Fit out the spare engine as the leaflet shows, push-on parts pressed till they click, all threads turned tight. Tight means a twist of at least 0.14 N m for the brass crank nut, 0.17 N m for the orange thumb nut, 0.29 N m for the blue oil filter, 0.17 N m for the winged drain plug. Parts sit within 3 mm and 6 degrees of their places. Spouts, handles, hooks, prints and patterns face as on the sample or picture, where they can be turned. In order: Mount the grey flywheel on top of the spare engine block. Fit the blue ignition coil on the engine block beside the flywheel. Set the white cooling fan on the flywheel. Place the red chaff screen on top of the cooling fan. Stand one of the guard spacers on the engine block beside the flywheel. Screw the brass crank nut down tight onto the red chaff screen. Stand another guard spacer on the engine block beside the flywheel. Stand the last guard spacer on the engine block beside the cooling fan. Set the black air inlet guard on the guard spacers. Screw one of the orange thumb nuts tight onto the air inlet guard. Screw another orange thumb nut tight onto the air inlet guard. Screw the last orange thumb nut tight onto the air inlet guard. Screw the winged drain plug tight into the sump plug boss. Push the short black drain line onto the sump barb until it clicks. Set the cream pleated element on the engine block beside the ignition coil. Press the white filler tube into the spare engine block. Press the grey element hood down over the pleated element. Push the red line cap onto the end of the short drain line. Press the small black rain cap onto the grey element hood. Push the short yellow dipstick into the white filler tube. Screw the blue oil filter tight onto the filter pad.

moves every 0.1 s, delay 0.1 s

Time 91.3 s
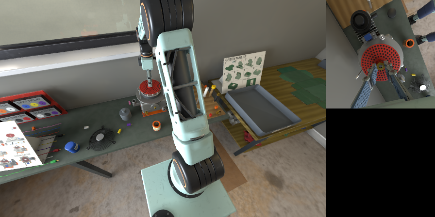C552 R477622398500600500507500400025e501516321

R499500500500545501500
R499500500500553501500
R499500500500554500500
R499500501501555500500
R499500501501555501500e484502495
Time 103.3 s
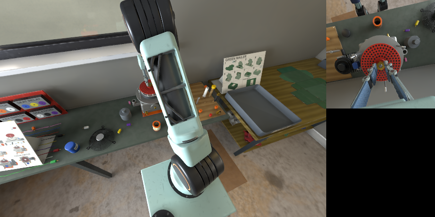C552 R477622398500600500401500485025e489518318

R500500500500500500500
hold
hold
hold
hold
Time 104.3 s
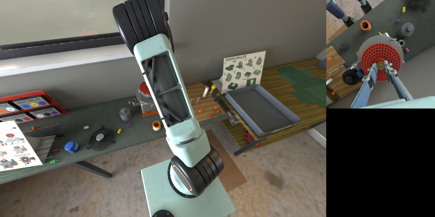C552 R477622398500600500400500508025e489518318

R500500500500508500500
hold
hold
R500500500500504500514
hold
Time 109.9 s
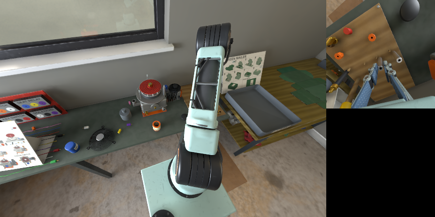C552 R570668404499599517400500496017e537536341

hold
hold
hold
R500493500
R500485500
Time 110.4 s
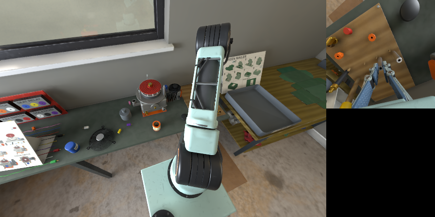C552 R569667404499599517400500496016e536535340

R500472500
R500461499500499500500
R500451499
R499446500500498501500
R493447501499497501500
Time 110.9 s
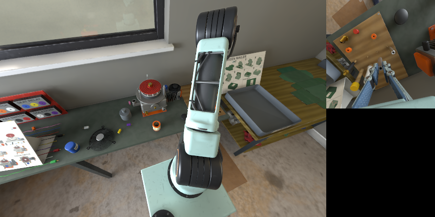C552 R569647404499598518400500495016e533526334

R485449503499498500500
R470459505499497500500e478484485
R459469507500497500500
R451477509500497500500
R449482509500497500500
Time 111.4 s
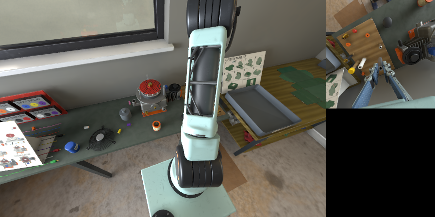C552 R555625406498598517401500489016e525516325

R447484509500496500500
R447484509500496500500
R447484509500497501500
R448485509499497501500
R448484509500497501500
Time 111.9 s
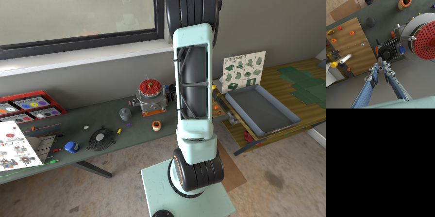C552 R526616411497599517401500483016e513513320

R448484508500497500500
R447483508500496500500
R447484509500496501500
R447485509500497501500
R448484508500497500500
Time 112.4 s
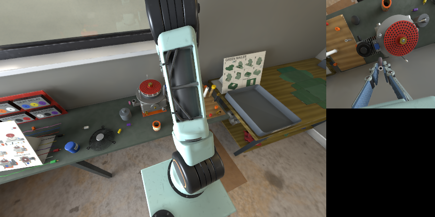C552 R498607416495599516403499477016e503514320

R449484508500497500500
R451486508500497501500e480513506
R461496506500497501500
R472506505
R485510503
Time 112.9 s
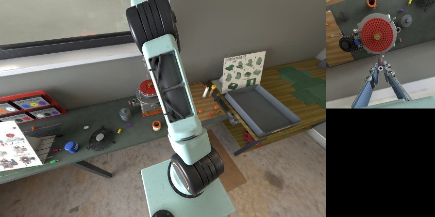C552 R473601420495599515404499472016e493520323

R495510501
R500505500
hold
hold
R501501500
R501503500
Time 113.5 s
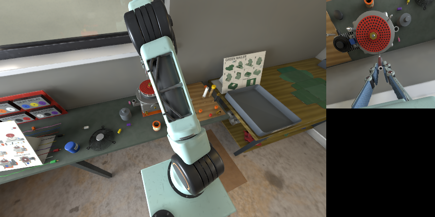C552 R471605421494599516404499472016e492522324

R501505500501500500500
R500505499
R500505499501499499500
R500505500
R500506500
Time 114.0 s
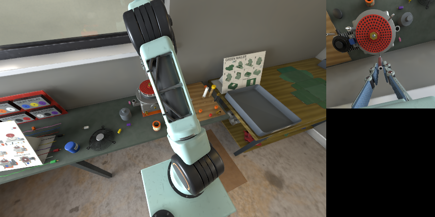C552 R471607420495598517404500471016e491522324

R500506500
R500505500
hold
hold
hold
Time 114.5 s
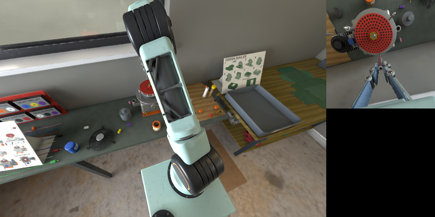C552 R471609420495598517404500471016e491522324

R500505500
R500513500
R500525500
R500532500
R500534501
R500529501
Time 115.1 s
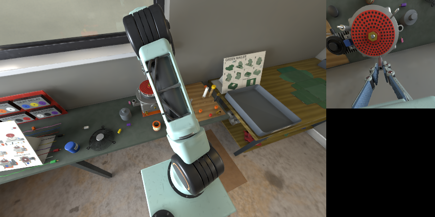C552 R471619420495598517404500471016e490525326

R500522500
R500513499
R500505500
hold
hold
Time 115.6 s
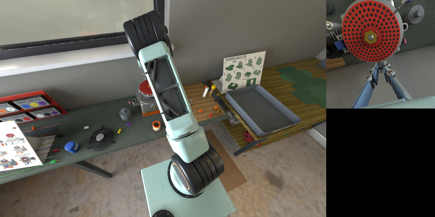C552 R471629420495598517404500471016e489527328

R500501500500500500515
hold
hold
hold
hold
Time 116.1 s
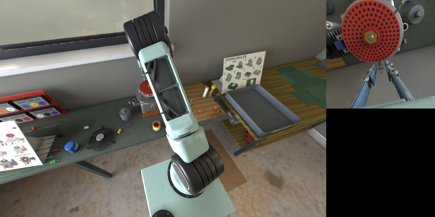C552 R471629420495598517404500471031e489528328

hold
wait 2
R500494500
R500486500
R500472500500501500500
R503464499499502500510
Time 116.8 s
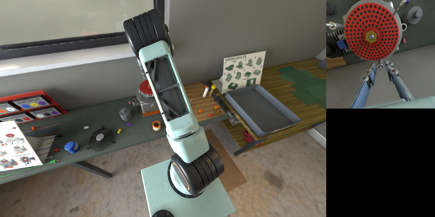C552 R471625420495598517404500471031e490527328

R516468496498504500500
R531479493497506501500
R544494491497508501500
R549506489497508500500
R552512488497508500500
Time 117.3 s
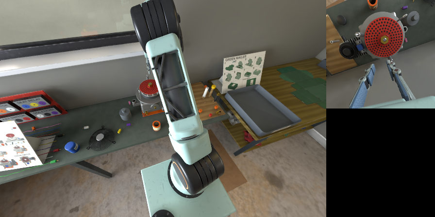C552 R485614417495599514402498481041e495520324

R552512488497507500500
R552511488497507500500e514497501
R552512488497508500500
R552512488497508500500
R552511489497508499500
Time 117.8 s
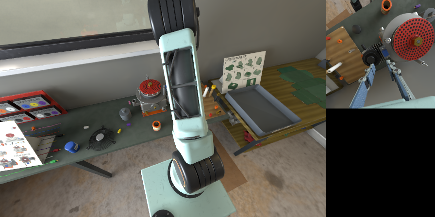C552 R514620410496600509400497496041e505517324

R553512488497508499500
R551512488497507500500
R551512488497507499500
R552513488497508499500
R545522490497508499500
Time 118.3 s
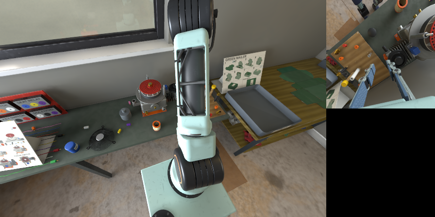C552 R542627404498600504401498510041e515518327

R537532492497507499500
R521542495498506499500
R508546498499505499500
R501542500
R500533501500501499500e498517514
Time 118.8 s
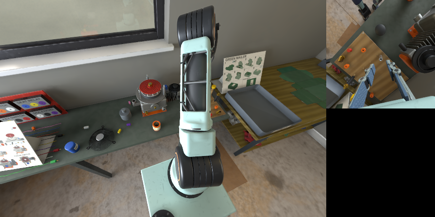C552 R555647401499600500402499522041e522527336

R500522500500501500500
R499513500
R500506500
hold
hold
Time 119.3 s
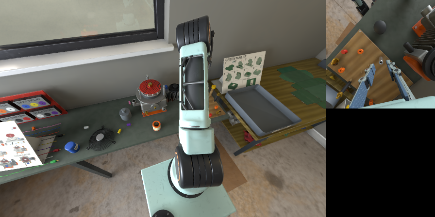C552 R555656401499600500403499523041e522533340

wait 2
R499504500
R499509500
R499515500500499499500
R500519501
R499520500
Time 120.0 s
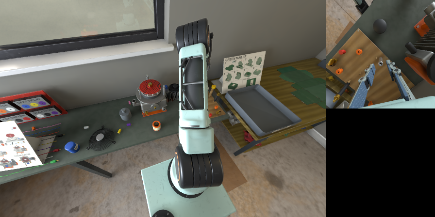C552 R555660401500600500402500522041e522534341

R500518501
R500513500
R500508500
R500504500
hold
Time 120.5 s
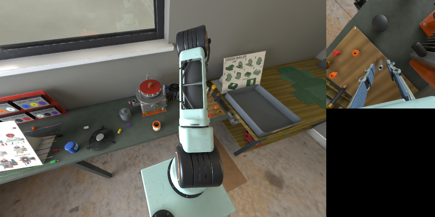C552 R555668401500600500402500522041e523539344

hold
hold
R500500500500500500460
hold
hold
hold
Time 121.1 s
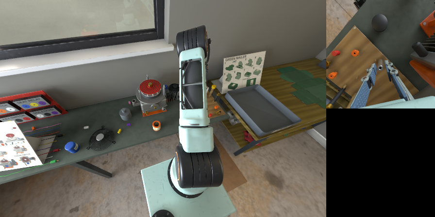C552 R555668401500600500402500522017e523539344

hold
hold
hold
hold
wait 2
R501494500
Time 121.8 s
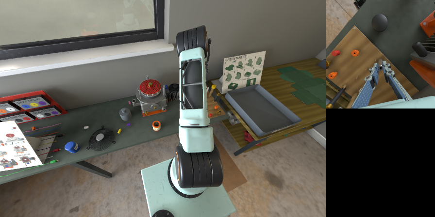C552 R555668401500600500402500522015e523539344

R501486500
R500473500500501500500
R499462499
R497454497500503500500
R493450495499505500500
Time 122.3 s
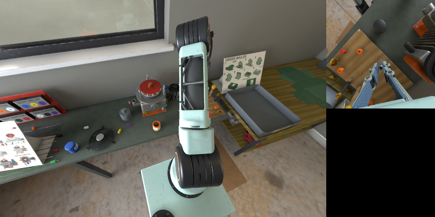C552 R554652401500600501403500524015e521530338

R483454489499506500500
R473460483499506500500e478473473
R465470477499506500500
R461477475499507500500
R458479474500507500500
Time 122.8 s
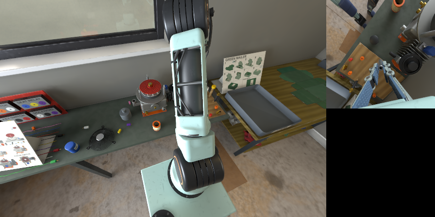C552 R542633392500600500406500534015e513518326

R458479474500507500500
R458480474499507501500
R458480476499507501500
R455480480499507501500
R453480485499506500500
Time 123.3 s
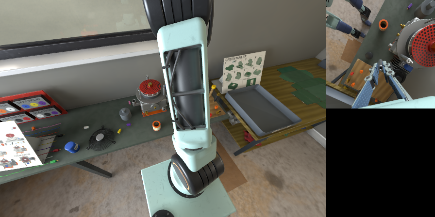C552 R519622379500600501411500546015e504506307

R452480494499506500500
R451480501499507500500
R450480505500507501500
R450481506500507501500
R450481506500507501500
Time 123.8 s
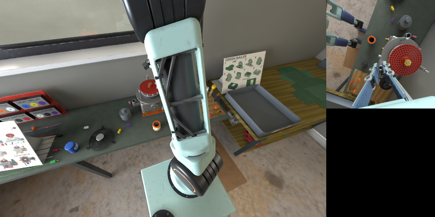C552 R492611377500600500418500557015e498503298

R451482506500507500500e480507500
R452482506500506500500e479508501
R455483506500506501500
R464493505500505501500
R475505503500503501500
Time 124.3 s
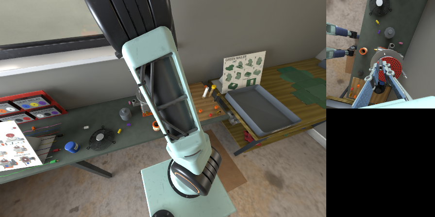C552 R467601380500600500426500567015e488507299

R486510502
R495509501
R500506501
R501502500
hold
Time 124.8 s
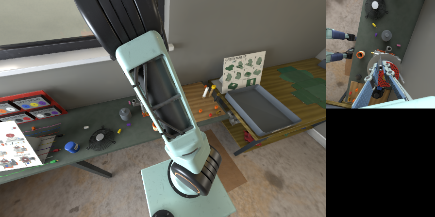C552 R461605381500600500427500568015e484510301

hold
hold
R500503500
R500505500
R500506500
R500506500
